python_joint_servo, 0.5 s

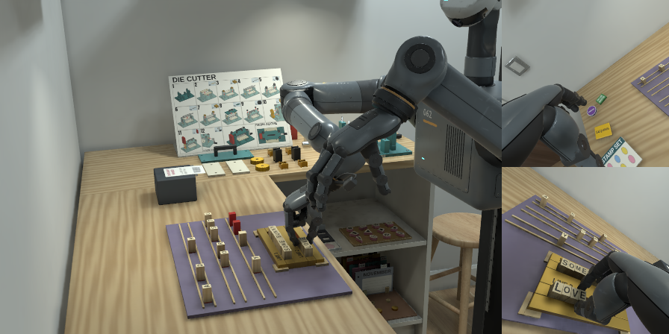R joints 76 50 -72 121 -130 97 -76, 451 -37 864, 0 1 -100, 95 -32 0, 5, tips 16 31 124, 25 60 126, 6 44 67, -13 41 59. L joints 26 80 10 125 78 -96 40, 504 337 1111, 0 0 -100, -100 0 0, 96, tips 17 13 122, 29 -106 123, 6 -107 125, -18 -107 121. Torso joints 565. Camera 875 1169 1449, -24 -92 -31, -96 26 -4
right.servo_j([1.329, 0.867, -1.262, 2.110, -2.264, 1.684, -1.332])
right.gripper.move(0.005)
right.move_thumb(0.016, 0.031, 0.124)
right.move_index(0.025, 0.060, 0.126)
right.move_middle(0.006, 0.044, 0.067)
right.move_ring(-0.013, 0.041, 0.059)
left.servo_j([0.454, 1.402, 0.177, 2.184, 1.370, -1.668, 0.693])
left.gripper.move(0.096)
left.move_thumb(0.017, 0.013, 0.122)
left.move_index(0.029, -0.106, 0.123)
left.move_middle(0.006, -0.107, 0.125)
left.move_ring(-0.018, -0.107, 0.121)
torso.move(0.565)

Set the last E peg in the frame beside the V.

right.servo_j([1.327, 0.866, -1.264, 2.110, -2.267, 1.683, -1.330])
right.gripper.move(0.010)
right.move_thumb(0.016, 0.027, 0.124)
right.move_index(0.025, 0.064, 0.125)
right.move_middle(0.006, 0.044, 0.068)
right.move_ring(-0.013, 0.041, 0.061)
